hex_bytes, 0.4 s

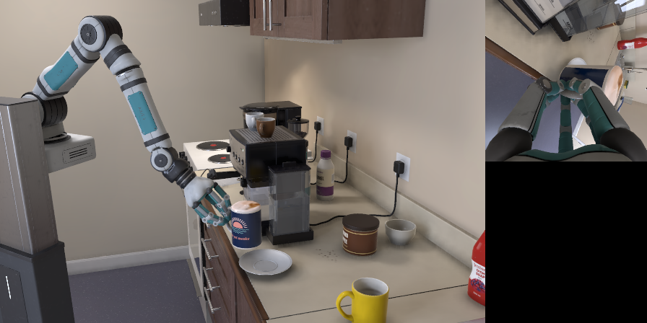R -63 551 1296, 71 69 -17, -1 -23 -97, 3, tips 0 -11 146, 9 -3 146, 3 6 146, -7 8 146, -19 -7 145. Camera 1575, -1 28 96, 100 3 0

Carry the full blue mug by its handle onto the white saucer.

8639EBA0382F8257BBD3980080080080C80080280C80E801800800800800800800
